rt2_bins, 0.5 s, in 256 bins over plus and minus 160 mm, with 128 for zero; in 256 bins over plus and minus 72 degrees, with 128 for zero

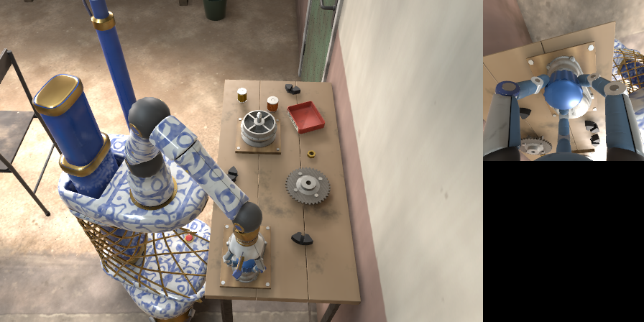R 445 -161 86, 0 0 -100, -89 45 0, 51, tips 0 -33 146, 28 17 146, -29 18 146. Base. Camera 590 -625 1202, -20 57 -80, 95 32 0

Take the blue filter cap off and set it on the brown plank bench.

0 128 129 140 128 128 128 191 128 128 128 128 128 128 128 128 128 128 128 128
